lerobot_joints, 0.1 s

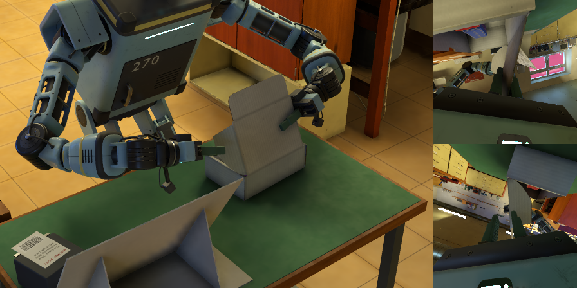R joints 70 45 -38 94 -60 57 -95, 561 -147 169, 18 95 -26, -85 2 -53, 27. L joints 78 45 -55 96 -54 46 -92, 549 88 148, 14 -96 -25, 91 2 42, 11. Torso joints 397. Base. Camera 1732 -1093 1145, -66 53 -54, 63 78 0
{"right_j1.pos": 70.0, "right_j2.pos": 45.1, "right_j3.pos": -38.1, "right_j4.pos": 94.3, "right_j5.pos": -60.3, "right_j6.pos": 56.6, "right_j7.pos": -94.6, "right_grip.pos": 24, "left_j1.pos": 77.8, "left_j2.pos": 44.7, "left_j3.pos": -55.4, "left_j4.pos": 95.6, "left_j5.pos": -53.8, "left_j6.pos": 45.6, "left_j7.pos": -91.5, "left_grip.pos": 10, "t1.pos": 396.8, "forward.pos": 0.0, "left.pos": 0.0, "turn_left.pos": 0.0}

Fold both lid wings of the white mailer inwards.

{"right_j1.pos": 75.3, "right_j2.pos": 47.9, "right_j3.pos": -43.9, "right_j4.pos": 95.9, "right_j5.pos": -66.5, "right_j6.pos": 52.0, "right_j7.pos": -73.1, "right_grip.pos": 34, "left_j1.pos": 79.4, "left_j2.pos": 44.2, "left_j3.pos": -56.3, "left_j4.pos": 94.0, "left_j5.pos": -52.8, "left_j6.pos": 46.5, "left_j7.pos": -86.5, "left_grip.pos": 0, "t1.pos": 397.0, "forward.pos": 0.0, "left.pos": 0.1, "turn_left.pos": 0.0}
